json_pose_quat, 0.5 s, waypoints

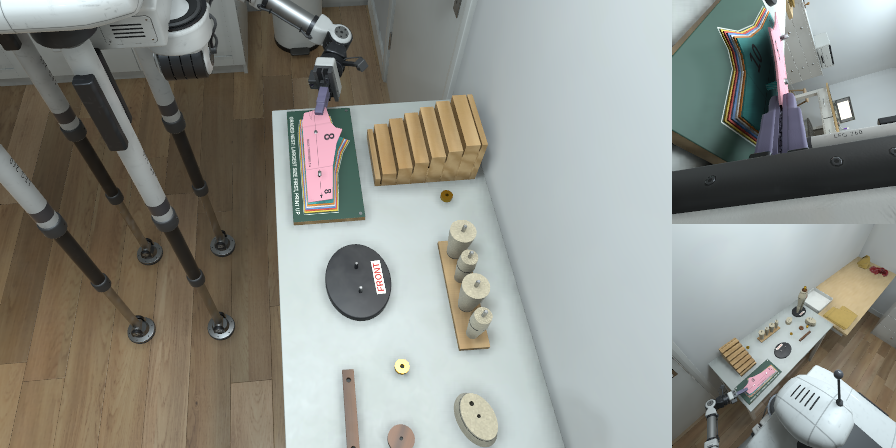R 513 22 56, -28 -95 -14, -18 -9 98, 1. Base. Camera 463 -881 1010, 5 52 -85, 100 -9 1
{"arm": {"position": [0.513, 0.022, 0.056], "rotation": [0.655, 0.737, -0.160, -0.045], "gripper": 0.001}, "base": [0.000, 0.000, 0.000]}

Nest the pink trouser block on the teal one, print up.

{"arm": {"position": [0.513, 0.021, 0.055], "rotation": [0.654, 0.738, -0.160, -0.044], "gripper": 0.013}, "base": [0.001, 0.000, 0.000]}
